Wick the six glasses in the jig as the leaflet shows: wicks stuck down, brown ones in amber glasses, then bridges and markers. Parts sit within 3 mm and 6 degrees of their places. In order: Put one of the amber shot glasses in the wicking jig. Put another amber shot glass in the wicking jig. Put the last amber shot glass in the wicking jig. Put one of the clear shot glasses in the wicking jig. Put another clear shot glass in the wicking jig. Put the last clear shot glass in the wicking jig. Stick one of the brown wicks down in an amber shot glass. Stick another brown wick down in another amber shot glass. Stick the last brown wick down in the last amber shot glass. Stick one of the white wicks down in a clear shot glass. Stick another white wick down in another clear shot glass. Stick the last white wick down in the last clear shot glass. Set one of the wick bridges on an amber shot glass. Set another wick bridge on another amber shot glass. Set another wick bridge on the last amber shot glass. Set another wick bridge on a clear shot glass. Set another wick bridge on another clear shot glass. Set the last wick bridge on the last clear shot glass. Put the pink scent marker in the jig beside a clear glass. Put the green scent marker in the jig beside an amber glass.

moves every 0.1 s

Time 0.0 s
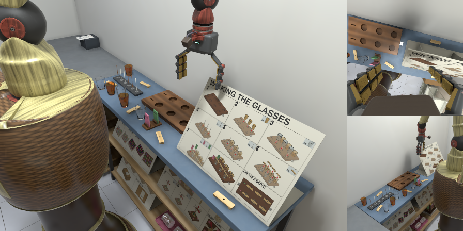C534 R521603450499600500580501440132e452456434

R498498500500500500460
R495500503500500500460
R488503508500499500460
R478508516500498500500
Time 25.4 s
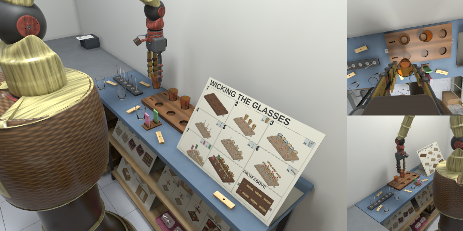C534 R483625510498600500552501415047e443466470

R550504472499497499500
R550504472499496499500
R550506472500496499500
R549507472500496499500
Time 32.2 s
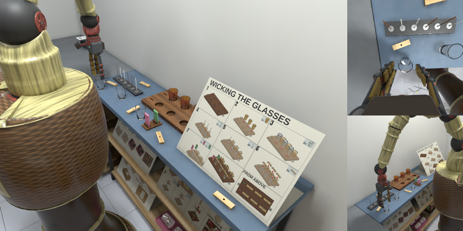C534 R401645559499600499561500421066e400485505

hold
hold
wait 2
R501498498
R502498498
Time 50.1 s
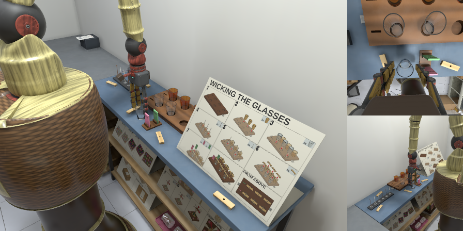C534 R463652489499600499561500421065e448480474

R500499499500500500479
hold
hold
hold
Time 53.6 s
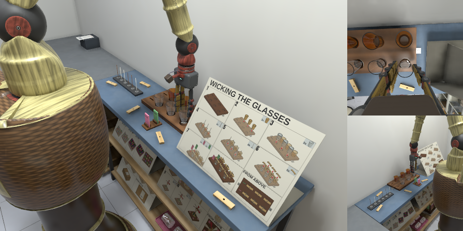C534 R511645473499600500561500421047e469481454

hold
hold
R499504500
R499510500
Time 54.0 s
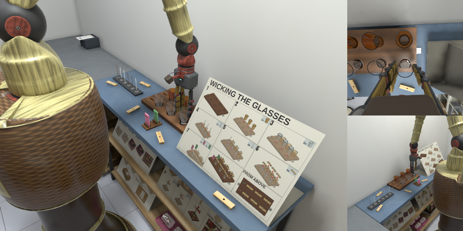C534 R511647473499600500561500421047e470482454

R499511500
R500507500500500500514
R499503499
hold
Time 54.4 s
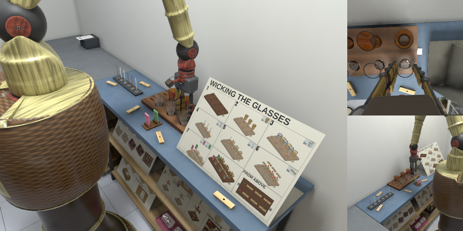C534 R511650473499600499561500421048e472485455

hold
R499498500
hold
hold
hold
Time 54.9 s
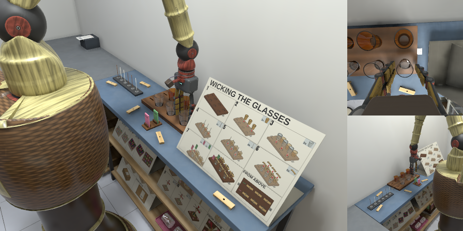C534 R511650473499600499561500421061e472485455

hold
R498489500
R497479501
R494473507
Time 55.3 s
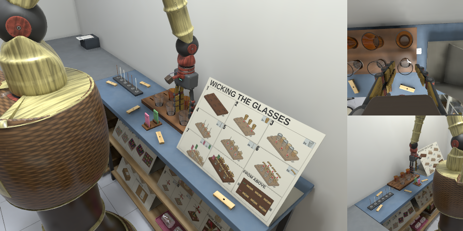C534 R511646473499600500561500421061e470482454

R486474514500500500460
R478479528500500500460
R470486538500500500460
R465492544
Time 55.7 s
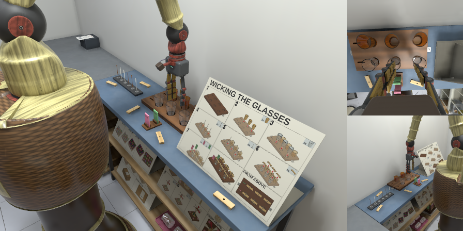C534 R501638486500600499561499421056e461475460

R463495545500500501460
R464496544501500501462
R465496544
R464495544
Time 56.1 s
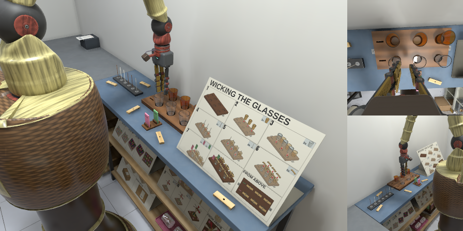C534 R486637505500600499561499421022e452474471

R464495544
R464496544
R465496544
R465496544
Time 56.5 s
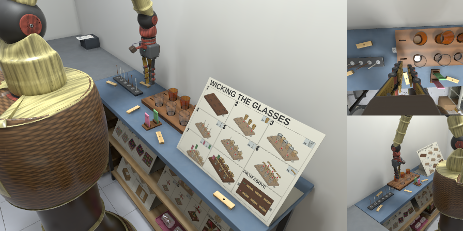C534 R473635521500600499561499421014e442474481

R465496544
R465496544
R466495544
R466497542
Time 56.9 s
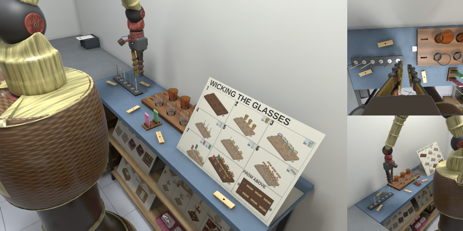C534 R456634543500600499561499421014e432476490

R468499540
R474504532
R482508522
R491509510
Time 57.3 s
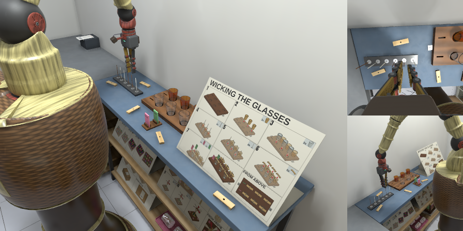C534 R446637555500600499561499421014e426480498

R498506504
hold
hold
R500498498
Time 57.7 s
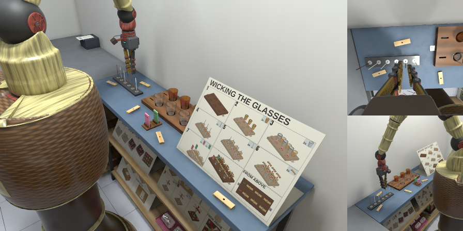C534 R446638556500600499561500421014e426482499

hold
hold
hold
R501498498
R502498497
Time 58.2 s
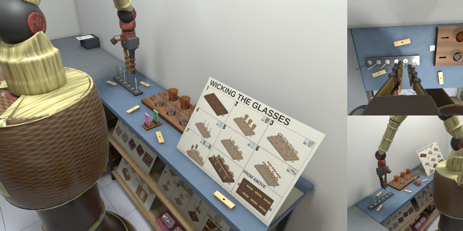C534 R446638555500600499561500421014e426482499

hold
R501499498
hold
hold
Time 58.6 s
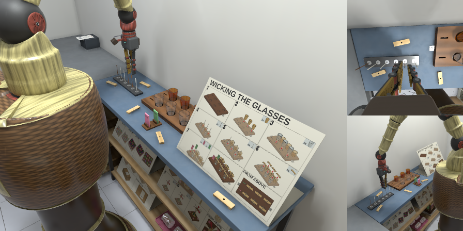C534 R447638555500600499561500421014e426482499

R500504499
R500509499
R500512498
R500511499
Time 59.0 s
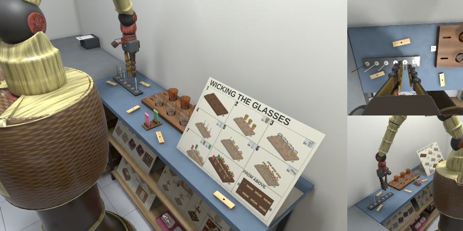C534 R447643555500600499561500421014e427484501

R500509499
R500504499
hold
hold
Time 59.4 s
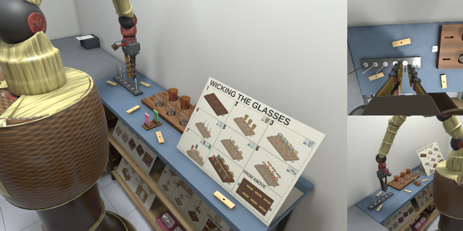C534 R447645555500600499561500421014e427486502

R500499498500500500486
hold
hold
hold
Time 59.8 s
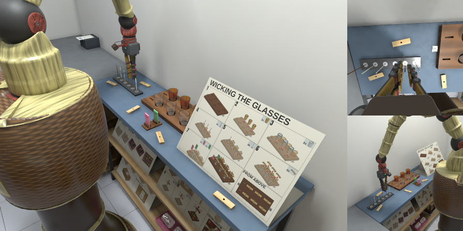C534 R447645555500600499561500421011e427487502

hold
hold
R500496498
R501488498
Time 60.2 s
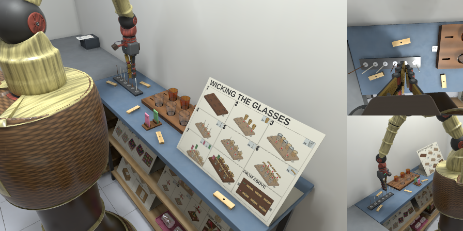C534 R446645555500600499561500421001e427486502

R501478498
R503463497
R506452494
R514447489
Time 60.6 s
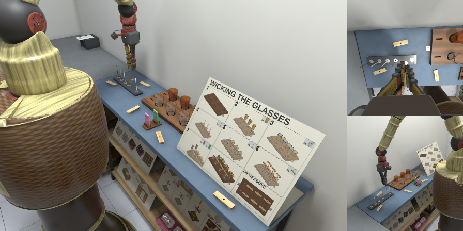C534 R448629554500600500561500421001e426477495

R522451484
R532462477
R539475470
R544489467
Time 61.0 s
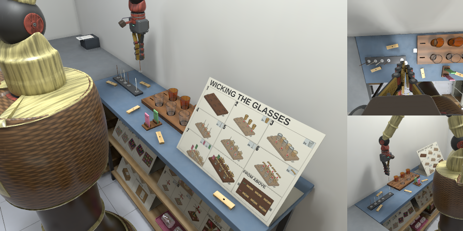C534 R462615544499600500561501421001e429466484

R546499465
R547505465
R546506465
R546507465
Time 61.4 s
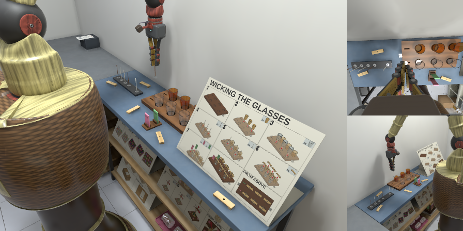C534 R482617530499600500561501421001e439467477

R546507464
R546507464
R546508464
R546510465
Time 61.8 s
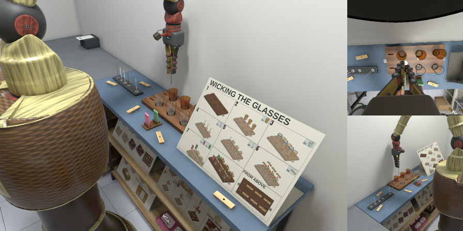C534 R501621515498600500561501421001e450469471

R543512467
R535514473
R525517481
R512523490
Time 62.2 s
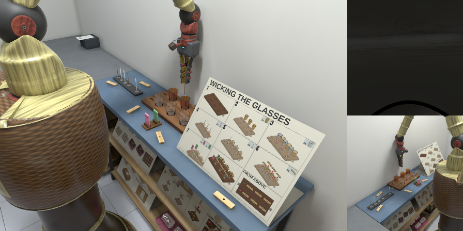C534 R515628505498600500561501421001e461475467

R503529497
R498530500
R498527500
R499518499
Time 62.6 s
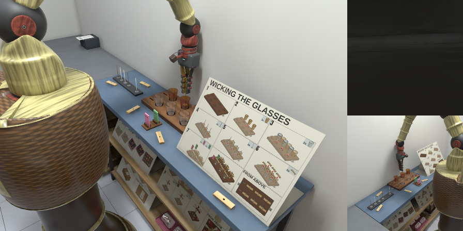C534 R515639505499600499561500421001e466484470

R499510499
hold
hold
hold
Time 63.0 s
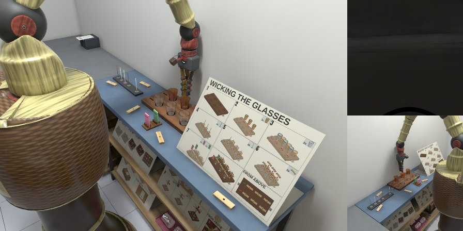C534 R515642505499600500561500421001e467485471

hold
R499499500
R498499501
hold
R498498500
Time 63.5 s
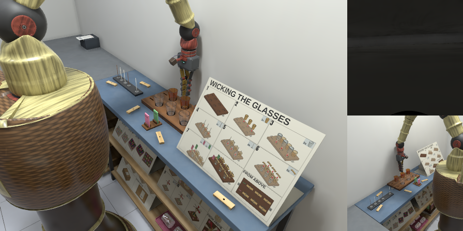C534 R515642506499600500561500421001e467486471

R498498499
hold
hold
R499500499
R499502499
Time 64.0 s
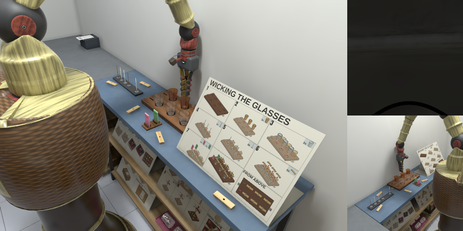C534 R514642505499600500561500421001e467486471

R499502499
R499501500
R499500500
R499500500
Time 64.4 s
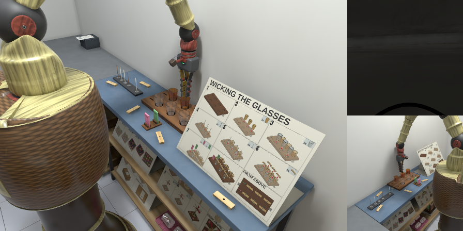C534 R514644505499600499561500421001e467486471

hold
hold
R499498499
R499497499
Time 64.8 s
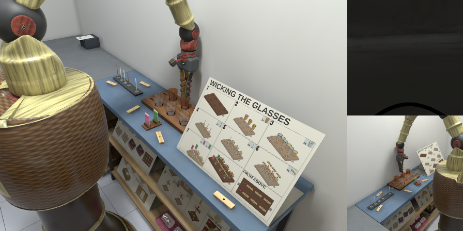C534 R514644505499600500561500421001e467487471

R500495499
R500494500
R499495500
hold
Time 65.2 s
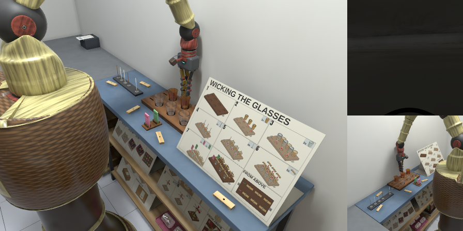C534 R515642505499600500561500421001e467486471

hold
hold
R499500499
R499501500
R499501500
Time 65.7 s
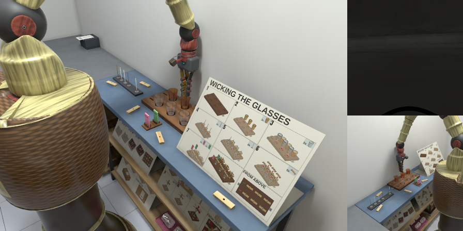C534 R515643505499600500561500421001e467486471

R499499500500500500510
R499498499500500500508
hold
hold
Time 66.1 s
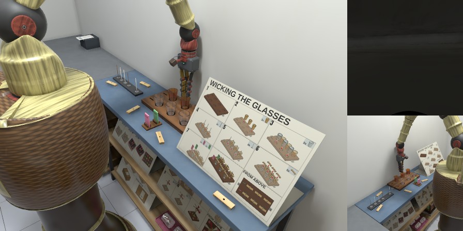C534 R515643505499600499561500421011e467486471

hold
hold
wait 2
R498489500
R498479500
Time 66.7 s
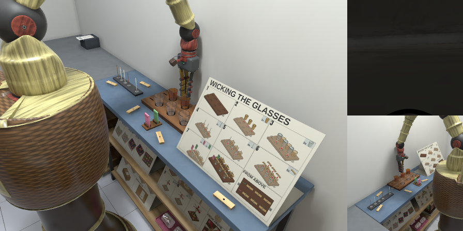C534 R515643505499600499561500421014e467485471

R494467504
R487462509
R476467521
R466479530
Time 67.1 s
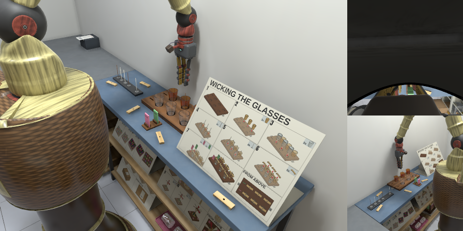C534 R510629510499600500561500421014e459476470

R459491536
R457498537
R457502536
R458502536
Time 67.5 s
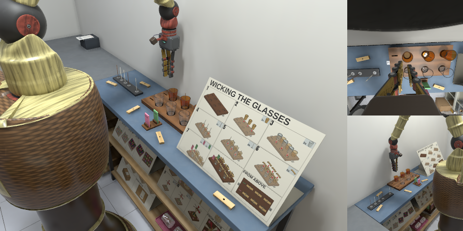C534 R492627525500600499561499421014e449474478

R458502536
R457502536
R458502537
R458502536
